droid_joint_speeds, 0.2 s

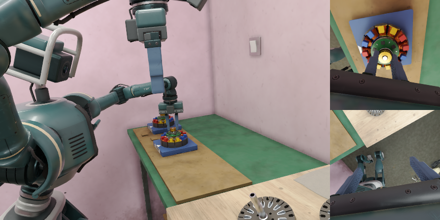R joints -15 144 42 77 -40 111 -155, 385 -298 410, 0 0 -100, 0 -100 0, 110. L joints 96 70 -84 104 -85 100 118, 429 360 113, 0 0 -100, 99 -13 0, 28. Torso joints 326. Base. Camera 389 -768 465, 1 97 -23, 99 -3 -10

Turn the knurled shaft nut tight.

[0.00, -0.01, 0.00, 0.02, 0.00, -0.02, 0.01, 0.00, -0.08, 0.00, 0.07, 0.00, -0.02, 0.00, -2.00, 1.00, 0.006, 0.000, 0.000, 0.00]
